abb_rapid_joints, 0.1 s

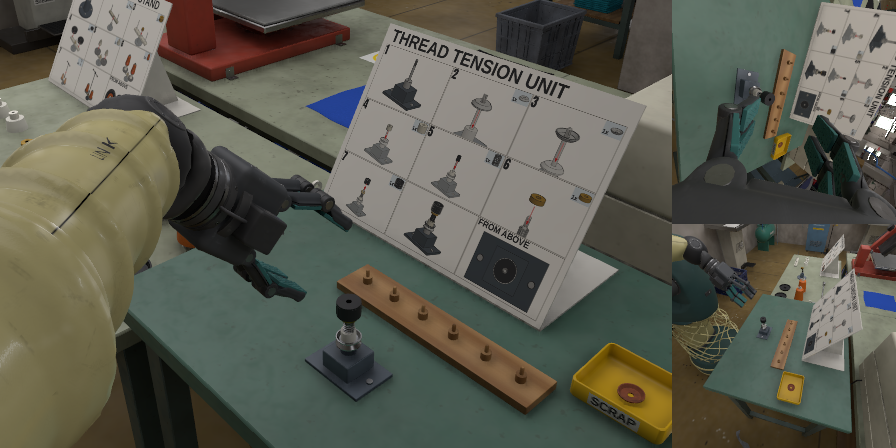R joints 170 47 33 134 -93 -51 169, 623 -216 209, 71 3 -70, 70 -5 71, 70. Torso joints 430. Camera 251 -683 620, 56 63 -54, 75 -67 0
MoveAbsJ [169.9,46.8,33.3,134.3,-93.0,-51.2,169.4], vmax, fine, tool0;
g_MoveTo 69.7;
Set_torso [430.5];

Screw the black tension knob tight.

Stop;
